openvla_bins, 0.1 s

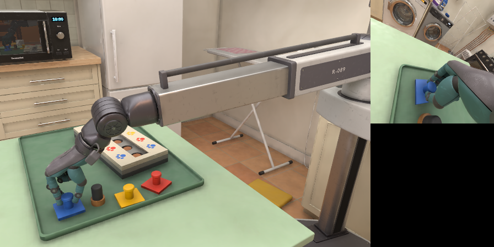R -276 175 688, -1 93 38, -100 -1 0, 15, tips 14 32 122, 24 64 123, 6 61 122, -8 30 73, -16 31 64. Camera 470, 2 -92 -38

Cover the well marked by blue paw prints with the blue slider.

127 120 127 128 126 127 1 128 128 128 128 128 128 128 129 128 128 128 126 128 128 127
